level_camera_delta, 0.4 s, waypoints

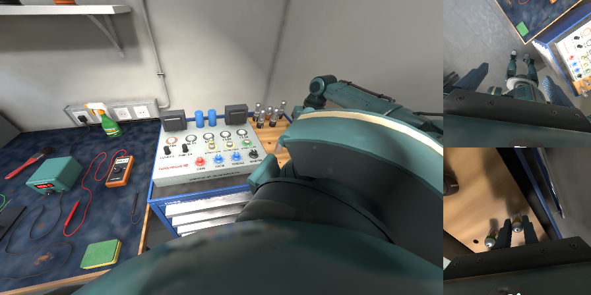R 336 405 495, 0 100 0, 99 0 -17, 22. L -344 -33 25, 0 100 0, 65 0 76, 110. Base. Head -49 44. Camera 457, 0 70 71, 100 0 0

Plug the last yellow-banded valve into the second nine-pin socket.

R500495500500499500478 L500501500 E501500
